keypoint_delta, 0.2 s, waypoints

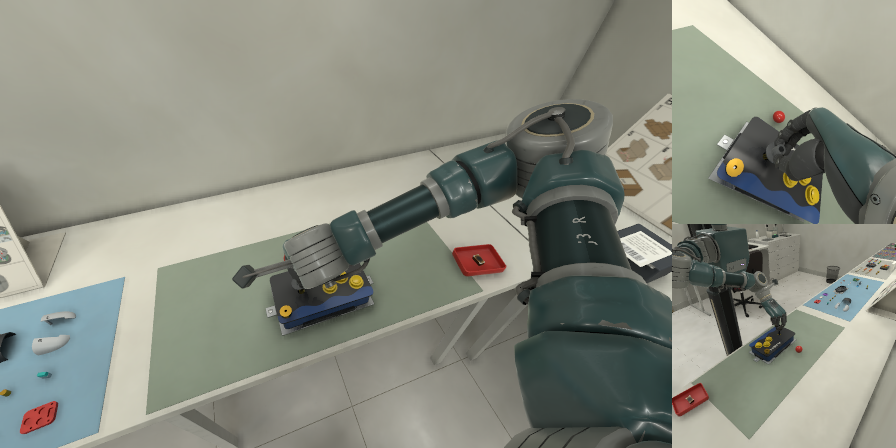R -75 510 338, 1 100 0, -34 0 94, 6, tips 15 36 124, 24 60 126, 6 54 125, -10 43 56, -22 42 51. Base. Head -20 46. Camera 610, 0 72 70, 100 0 0

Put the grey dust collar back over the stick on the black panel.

R500504500498500506502500495t502512496i498491497m500497499r500499500l500500500 B500500500
